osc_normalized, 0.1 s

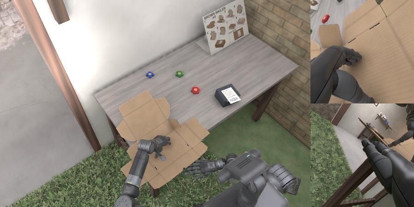R 320 -43 709, 19 44 -88, 35 80 48, 29, tips 56 104 74, 27 143 96, 4 153 102, -17 144 98, -40 122 86. L 526 75 795, 2 -2 -100, -32 95 -3, 96, tips 15 13 122, 21 -106 124, 5 -106 125, -13 -107 122, -28 -104 102. Base. Camera -30 385 2153, 52 -26 -81, -48 -87 -3

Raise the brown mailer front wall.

[0.000, 0.000, 0.086, -0.041, 0.026, -0.037, 0.39, 0.000, 0.000, 0.000, 0.000, 0.000, 0.000, 0.000, 0.000, 0.000, 0.000, 0.000, 0.000, 0.000, 0.000, 0.000, -0.003, -0.001, 0.002, 0.000, 0.000, 0.000, -0.99, 0.000, 0.000, 0.000, 0.000, 0.000, 0.000, 0.000, 0.000, 0.000, 0.000, 0.000, 0.000, 0.000, 0.000, 0.000, 0.000, 0.000, 0.000]
